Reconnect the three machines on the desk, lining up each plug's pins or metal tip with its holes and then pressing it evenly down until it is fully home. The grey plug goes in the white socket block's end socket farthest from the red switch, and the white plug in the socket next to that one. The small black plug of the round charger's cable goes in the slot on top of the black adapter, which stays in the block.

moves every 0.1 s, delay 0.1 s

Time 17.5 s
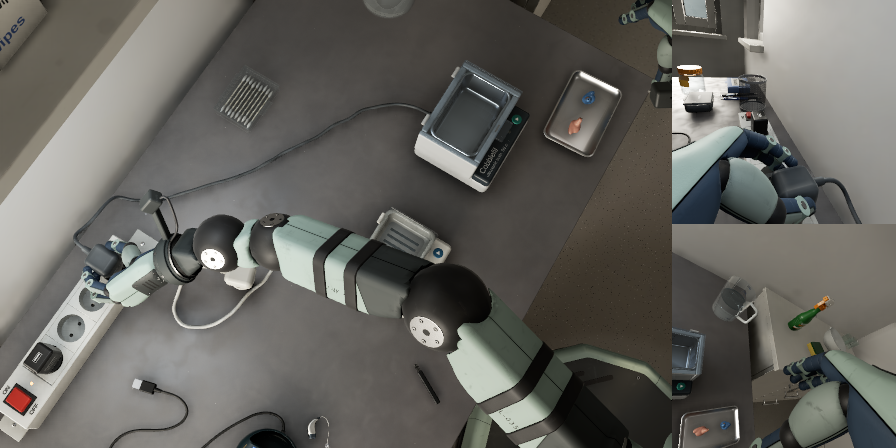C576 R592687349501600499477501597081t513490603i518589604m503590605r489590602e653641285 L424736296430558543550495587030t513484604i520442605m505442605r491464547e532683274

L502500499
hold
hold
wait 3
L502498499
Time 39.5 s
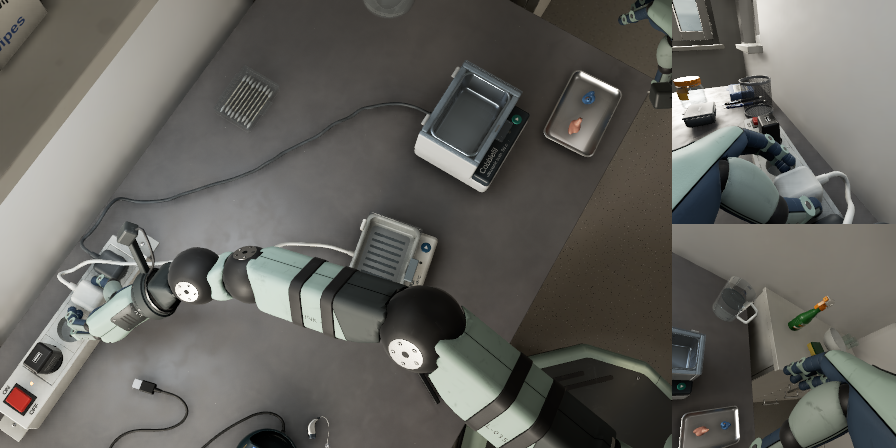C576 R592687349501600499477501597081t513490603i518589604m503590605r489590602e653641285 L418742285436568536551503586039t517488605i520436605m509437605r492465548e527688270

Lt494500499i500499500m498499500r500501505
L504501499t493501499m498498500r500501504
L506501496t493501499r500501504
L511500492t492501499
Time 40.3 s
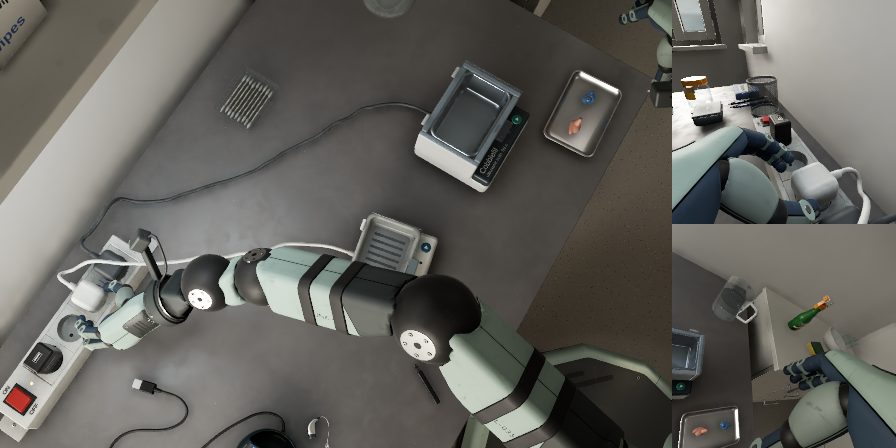C576 R592687349501600499477501597081t513490603i518589604m503590605r489590602e653641285 L424741281436568536551503586041t509488604i520434605m506434605r492466556e531678272

L517483484t503500501
L518480483t505500501
L517480483
L511487490
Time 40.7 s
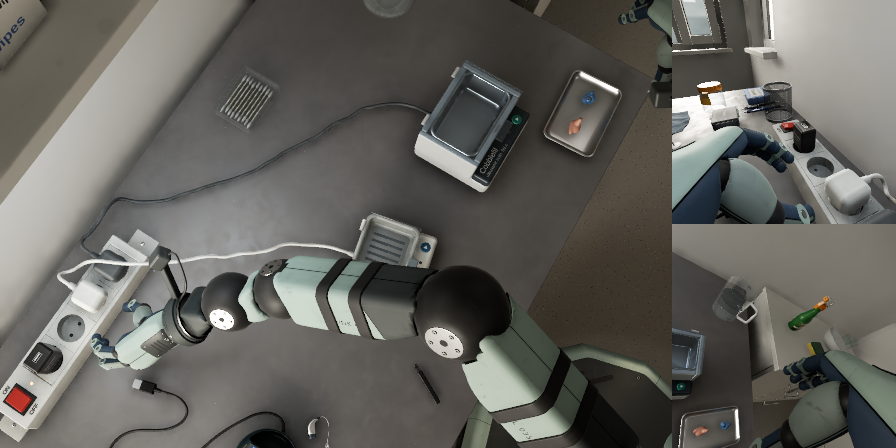C576 R592687349501600499477501597081t513490603i518589604m503590605r489590602e652641285 L431734274436568536551503586041t511488604i520434605m506434605r492466556e536665271

hold
hold
hold
L501499499
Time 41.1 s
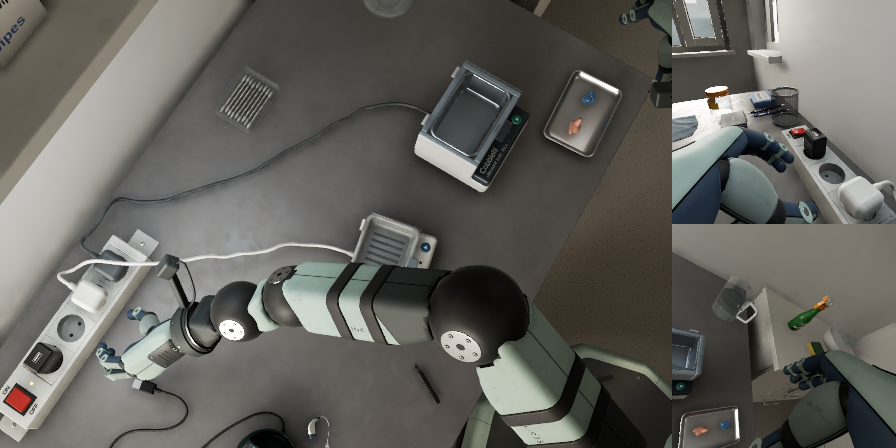C576 R592687349501600499477501597081t513490603i518589604m503590605r489590602e652641285 L433733273436568536551503586041t512488604i520434605m506434605r492466556e536664270

hold
L506502493501497499500t501503500i500496500m500496500
L513508482501493497500t501507500i500492500m500493500
L518513474501490496500t500510500i500489500m500490500e502500502
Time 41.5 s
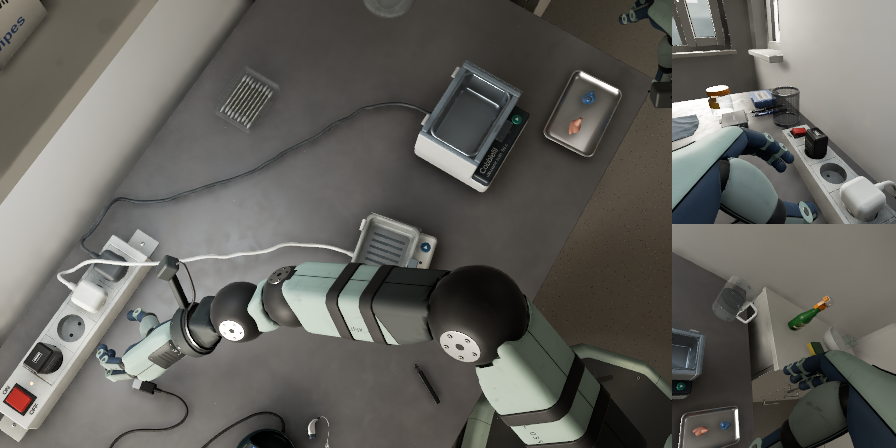C576 R592687349501600499477501597081t513490603i518589604m503590605r489590602e653641285 L434734270436569534548502588044t512489604i520433605m506432605r492466556e536663270

L520515471500488496500t500511500i500489500m500489500
L521515471498488496500t500512500i500489500m500488500
L521515471498487496500t500512499i500490500m500488500
L516511478499490497500t500510498i500492499m500490500
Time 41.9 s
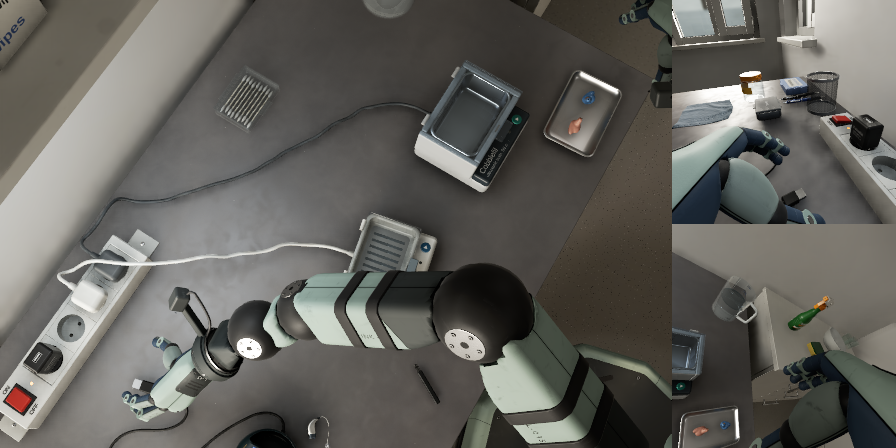C576 R592687349501600499477501597081t513490603i518589604m503590605r489590602e653641285 L442741258435573522532500595072t512503605i520418605m506418605r492466556e537663271

L508505489t500506499i500494499
hold
L501499499
hold
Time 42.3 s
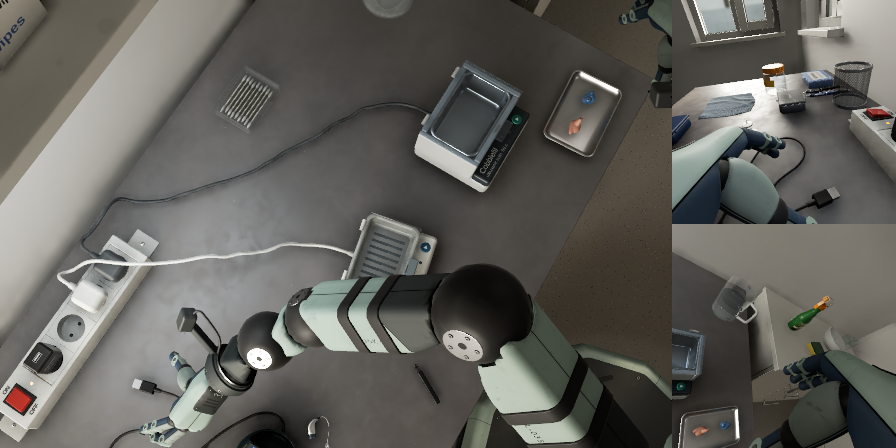C576 R592687349501600499477501597081t513490603i518589604m503590605r489590602e652641285 L445743254435574518526500597080t512511603i520410604m506411605r492466556e537663271

hold
Lm500501500
Li498500500m499513500
Li495500500m498539488
Li493501500m499547471
Lm501537460
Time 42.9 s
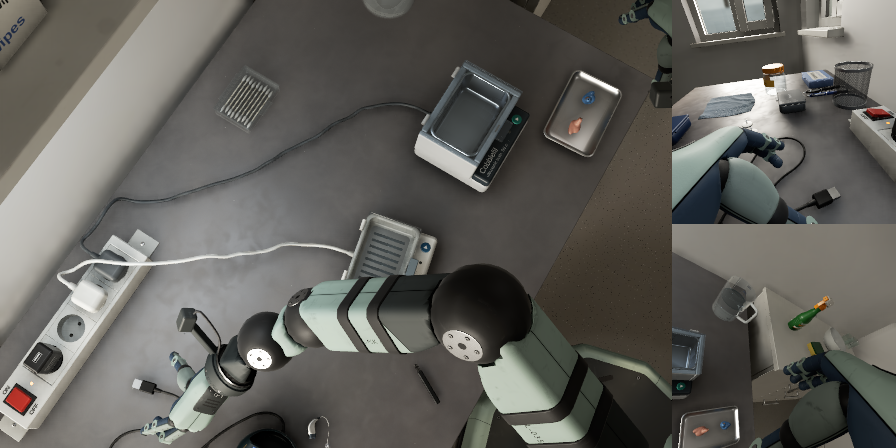C576 R592687349501600499477501597081t513490603i518589604m503590605r489590602e652641285 L445743254435574518526500597070t512511603i516410604m504447595r492466556e537663271

Lm501517468
Li499500500
hold
hold
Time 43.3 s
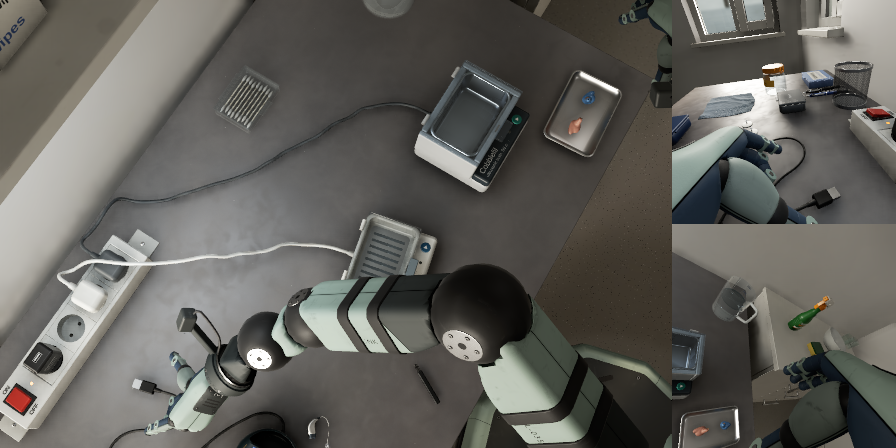C576 R592687349501600499477501597081t513490603i518589604m503590605r489590602e653641285 L445743254435574518526500597061t512511603i513411604m505464563r492466556e537663271

Rm500499500
Ri498500500m500487500r500493501
Ri497500500m500460488r500468497
Ri496500500m501453471r501447476
Ri497500500m502463460r502454458
Ri498500500m502483468r502475461
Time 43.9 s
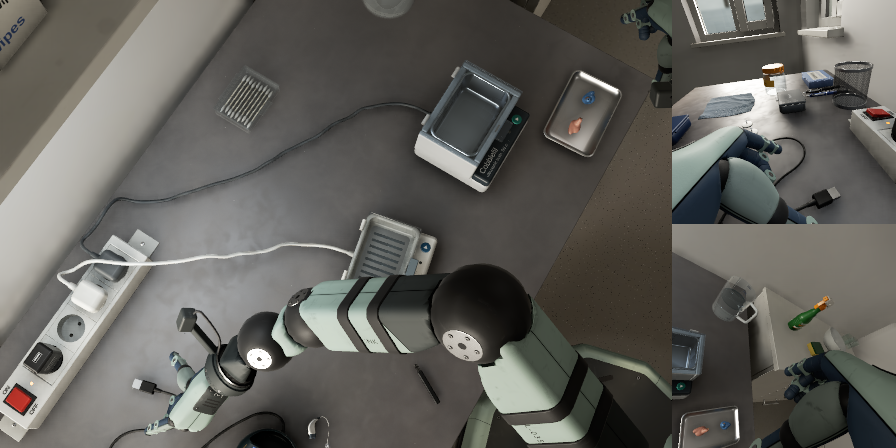C576 R592687349501600499477501597065t513490603i514589604m504546587r491547591e653641285 L445743254435574518526500597061t512511603i513411604m505464563r492466556e537663271

Rr501494477
hold
Rm500500498r500500495
L500501500t500492501i500503501
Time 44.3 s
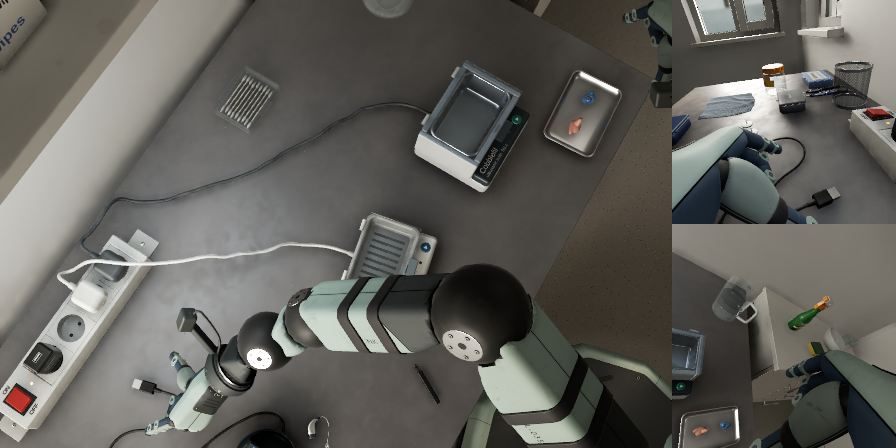C576 R592687349501600499477501597060t513490603i513589604m505536563r492533559e653641285 L445743254435574518526500597061t512511603i513411604m505464563r492466556e537663271

L499504500t500488501i500506501
L498507500500499500500t500486501i500510501
Rr500500499 L498507500t500488500i500511500
L497507500t500489500i500510500
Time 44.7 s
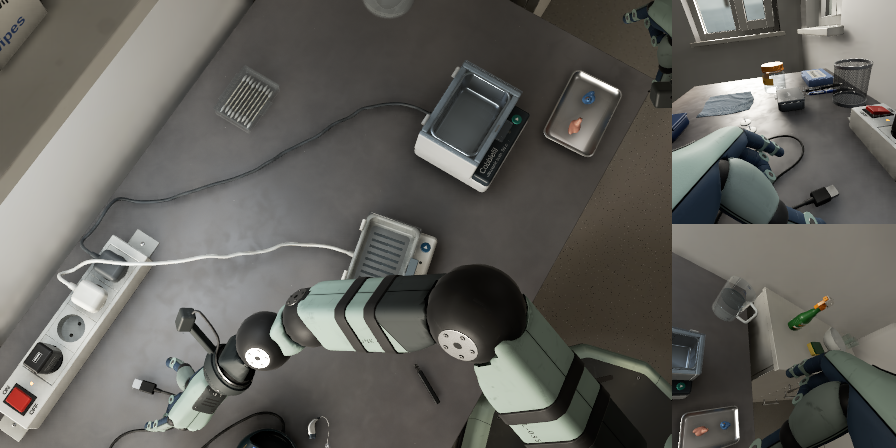C576 R592687349501600499477501597061t513489603i513589604m505537562r492533556e652641285 L444746254435574517525500597044t513498604i513420605m505464563r492466556e535666271

L498507500t500489500i500510500
L498507500500499500500t500493500i500511500
L497507501t500496500i500506500
L496506501t500498500i500505500
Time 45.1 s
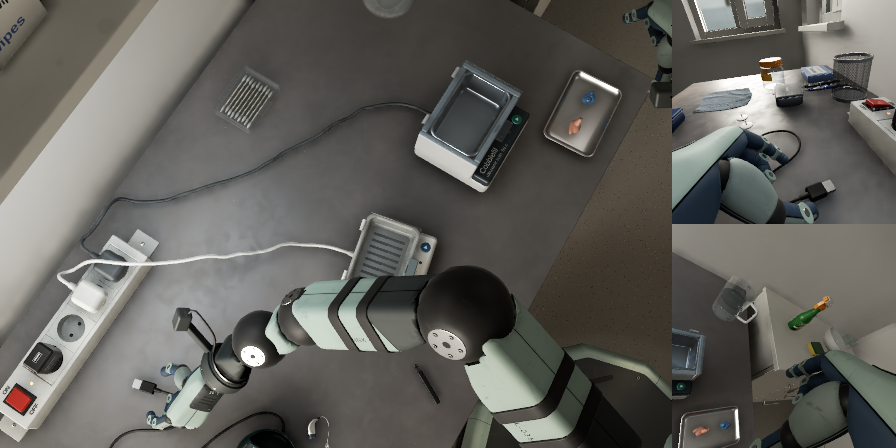C576 R592687349501600499477501597061t513489603i513589604m505537562r492533555e653641285 L443749254435574516525500597026t513487604i513433605m505464563r492466556e534670271

L496506501t500498500i500504500
L496506500t500501500i500501500
L496506500t500496500i500506500m500500499r500500499
L496506501t500499500i500501500m501500500r500501500
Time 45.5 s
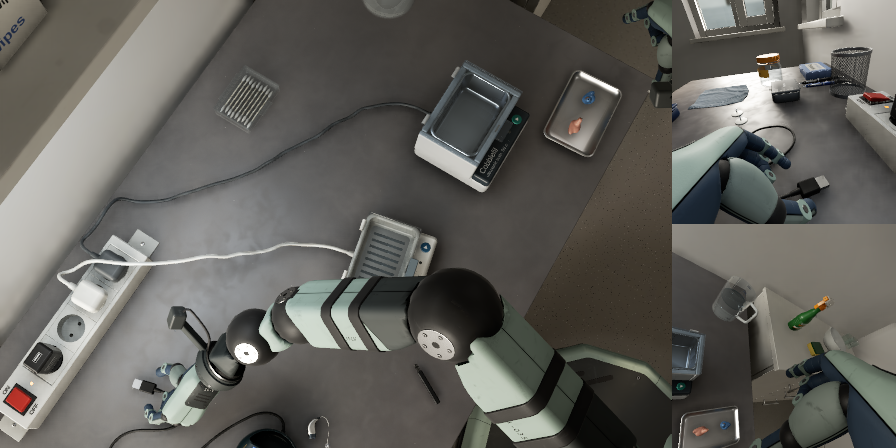C576 R592687349501600499477501597061t513489603i513589604m505537562r492533555e653641285 L440753255435574516524500597024t512486604i513436605m505464563r492466556e532674271

L495505501t500498500i500502500r500501500
L496503500i500499500r500500501
L499501500
Lr500499500
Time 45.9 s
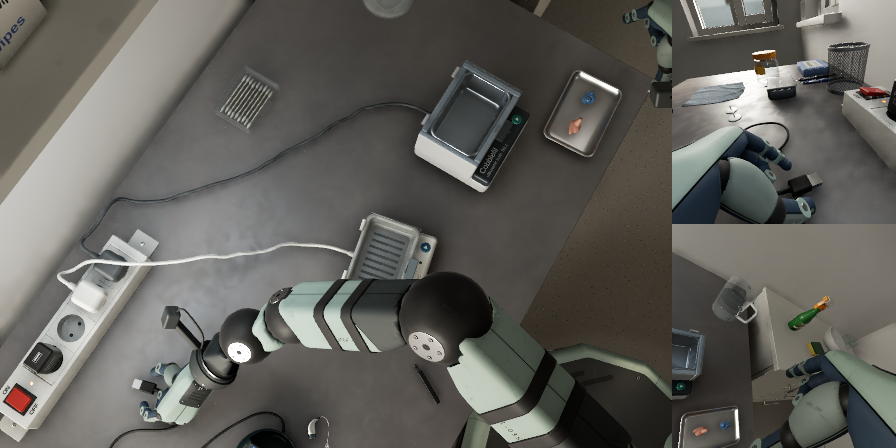C576 R592687349501600499477501597061t513489603i513589604m505537562r492533555e653641285 L438755255435574516524500597021t513484604i513438605m506464562r492467556e531676271

Lm499500500
Lt500497500i500503500
L501499499t500495500i500505500
hold
Lt500496500i500505500
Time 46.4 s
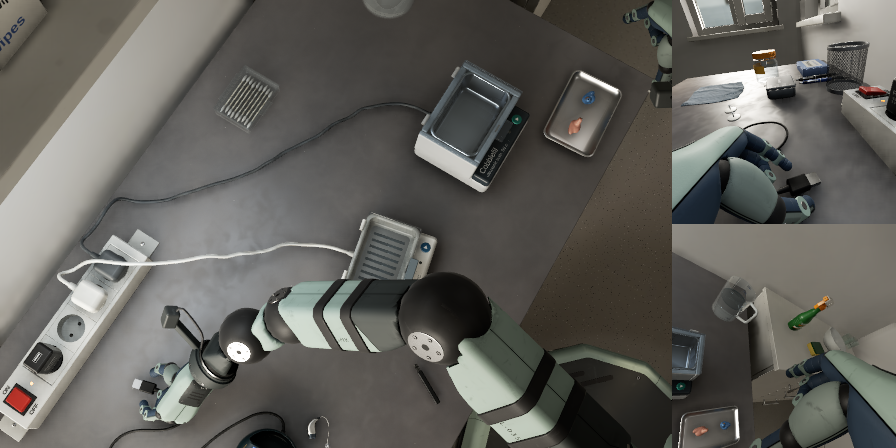C576 R592687349501600499477501597061t513489603i513589604m505537562r492533555e653641285 L438755255435574516525500597016t513481604i513440605m505464562r492466556e531676271

Lt500496500i500505500
Lt500496500i500505500
Lt500496500i500505500
Lt500496500i500505500
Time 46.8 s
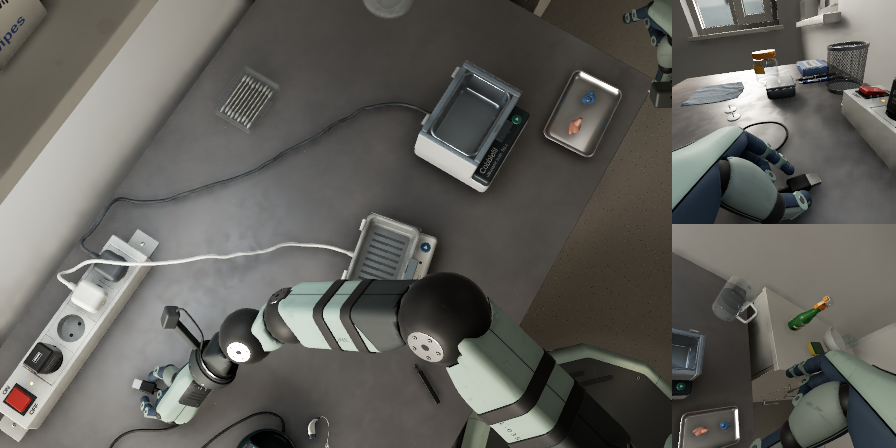C576 R592687349501600499477501597061t513489603i513589604m505537562r492533555e653641285 L438755255435574516525500597009t513477605i513446605m505464562r492466556e531676271

Lt500496500i500505500
Lt500495500i501506500
Lt500497499i500503499
Lt500493498i501507497m500500498r500500498
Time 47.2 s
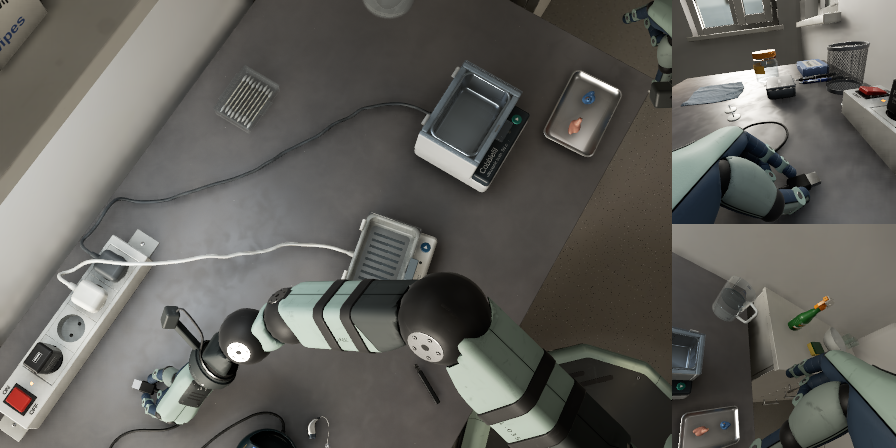C576 R592687349501600499477501597061t513489603i513589604m505537562r492533555e653641285 L438755255435574516524500597005t513474605i513449606m505464562r492466556e531676271

Lt501489496i502511495m500500497
Lr500500497
Lt501488496i502511496m500500497
Lt501490497i501509497r500500498
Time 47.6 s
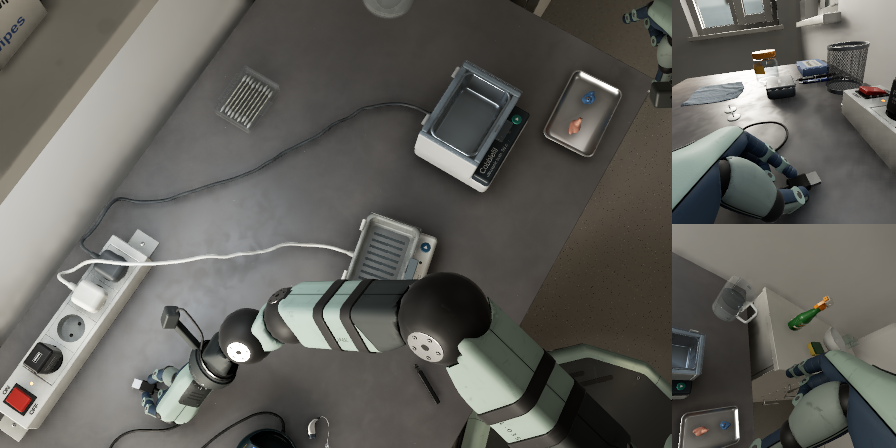C576 R592687349501600499477501597061t513489603i513589604m505537562r492533555e653641285 L438755255435574516525500597004t513474604i514451605m505464560r492466553e531676271

Lt501493499i500505499m501500497r500500498
Lt501495499i500504499r500500498
Lm500500498r500500498
R499502498500498503500t500503501i500497501 L502492500r500499499
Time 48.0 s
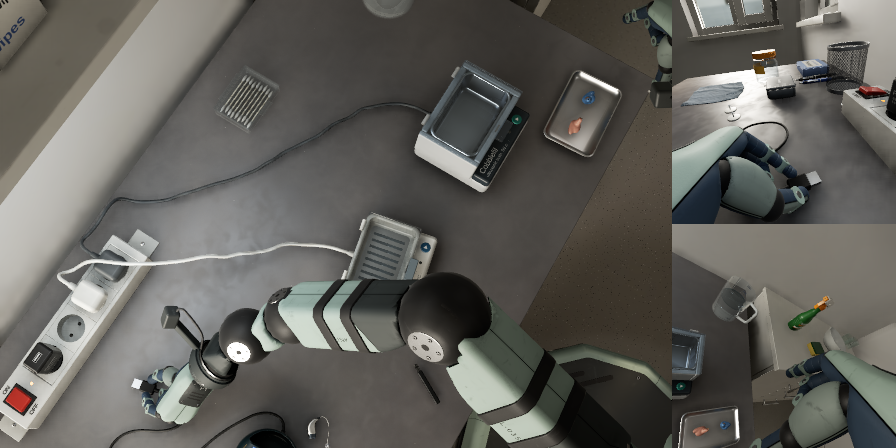C576 R592687349501600499477501597061t513489603i513589604m505537562r492533555e653641285 L438755255435574516525500597004t513474605i513450605m506463557r492466551e531676271

R494505495499495508500t500507501i500493501 L503480501500501499500
R492506494498493512500t500510501i500490501 L508467506500504497500
R491506493498493514500t500511500i500490500 L516459511499507494500
R490507493498492514500t500511500i500490500 L523458516499510491500t501494498e524460497
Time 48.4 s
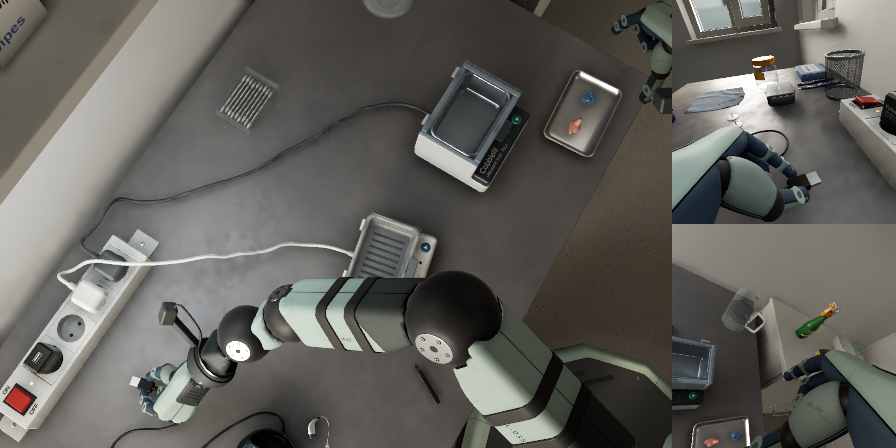C576 R588689348488599497470499595048t513498605i513580605m505537562r492533555e662640291 L440746257438576519528499596004t513474605i513450605m505463556r492465550e535665270

R489507492498492514500t500511500i500490500 L527462518499511490500
R489507493498492514500t500511500i500489500 L531470520498511490500t501493498i501506498
R489507493498492513500t500511500i500489500 L536479522498512490500t501494499i500505499r500500499
R489508493498492513500t500513499i500487499m500500499r500500499 L540484523499512489500
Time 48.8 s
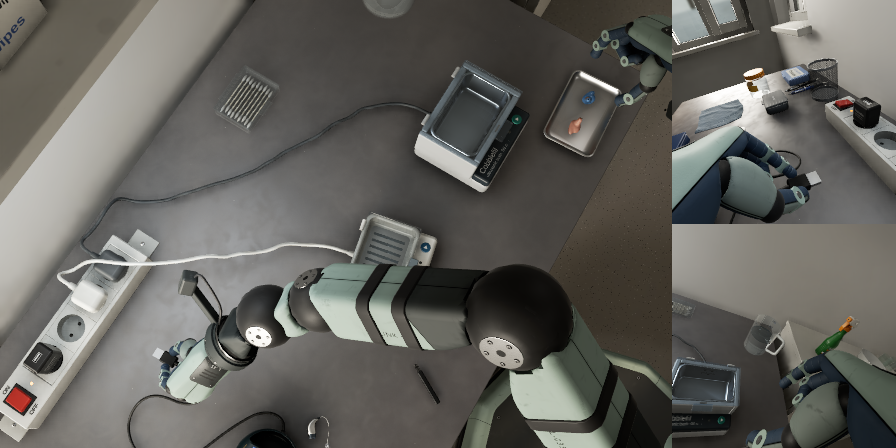C576 R582692345469595492459495591029t513510604i513567605m505537562r492533555e672644298 L453731266454585526543496590004t513474604i513450605m505463556r492465550e547649268

R489508493498492514500t500498500i499500500m500500501r500501500 L542486524499512489500
R489507494498492514500t500498500i499500500m500500501 L543487525498512489500t501493498i501507498
R490507494498493513500t500499500m500500501r500500501 L543488525498512489500t500495498i501506498m500499499
R489508494497493513500t501519496i502482496m500500499r500500499 L542489525499512489500t499503501i500498501m500500506r500501506
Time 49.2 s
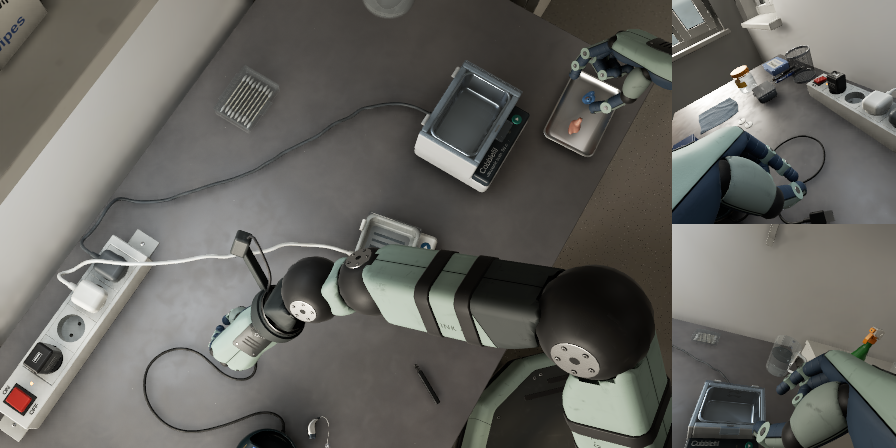C576 R576695342453587484450489586023t513514604i512563605m505537563r492534555e679651306 L472726278473592530558490581000t514468603i514456604m505463556r492465549e559640265

R488508493498492514500t500501500i500499500m500500499r500499500 L542488525499512489500t499501502i500500502
R489508493498492514500t500504500i501496500 L542488525499513489500i500501501e523489496
R490507494498492514500t499493502i499509502r500500501 L542488525498512489500t499497501i500504500r500500502
R489508494498492513500m500500501 L543488525498512489500t499494500m500500501
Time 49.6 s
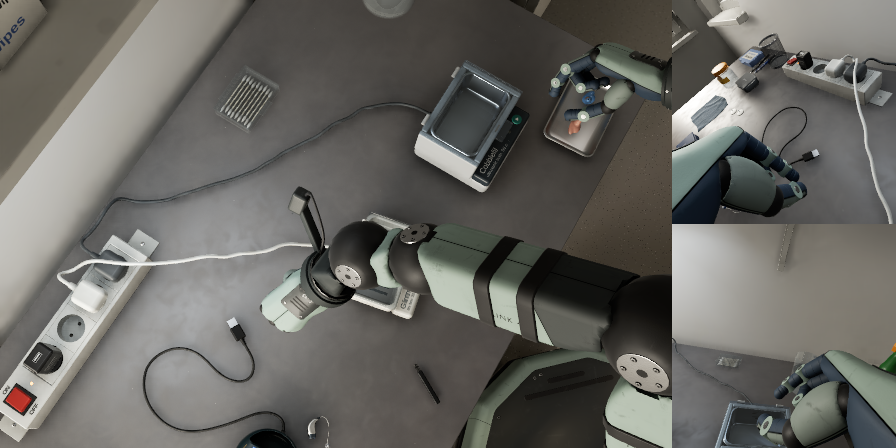C576 R570699339439575475444481580014t513520604i513557605m505537562r492533555e682661312 L491721289495595532570481569000t513469605i514456606m505464562r492466555e570635263

R493506496499495509500 L529492517499508492500t500497499i500503499
L511496506500503497500t501492497i501508497m500500499r500500499
R500499498 L502499500m500500497r500500497
Lt501494498i501505498
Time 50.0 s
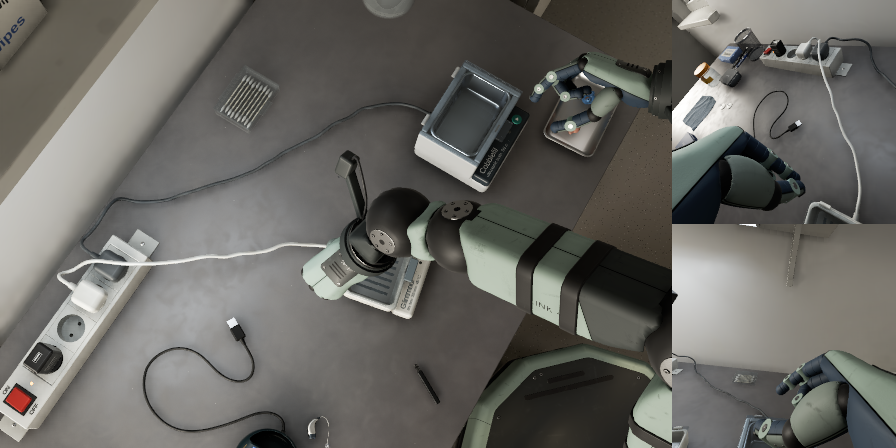C576 R568701338433568470441476577019t512518605i513562606m505537563r492534556e683665314 L501719295506595530574476562000t512466604i514458605m505464562r492466555e573633261

Lm500500497
Lt501495499m500500498r500499498
L497503494501500503500t500499499i500501499
L488511485504501507500t500511501i499488502m500500501r500500501
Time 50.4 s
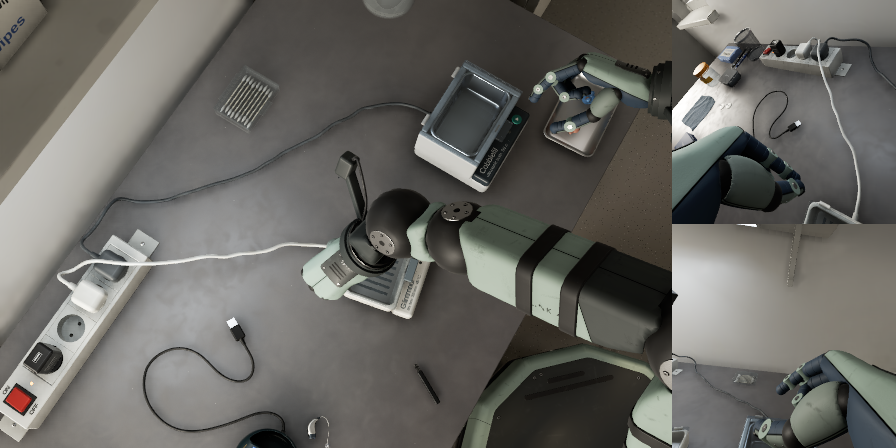C576 R567701338433568470441476577019t512517605i513562606m505537563r492534556e683665314 L500719295504595531575476562000t512466605i514457605m505464558r492465551e573633261

L482517478506502510500t500524500i498474501m500500504r500501504
L480519476507502511500t500527500i499471500
L479518477507502512500m500500502
L480518477507501512500m500500501
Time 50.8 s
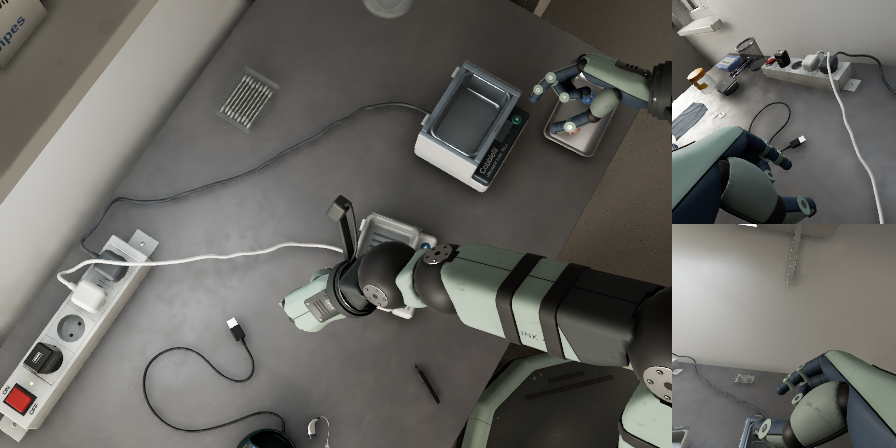C576 R567701338433568470441476577019t512517605i513562606m505537563r492534556e683665314 L491727285491591540580483558031t512491605i513430606m505464562r492466555e568634261

L480518477507501511500
L480518477507502511500
L480518477506502512500
L480519477506501512500
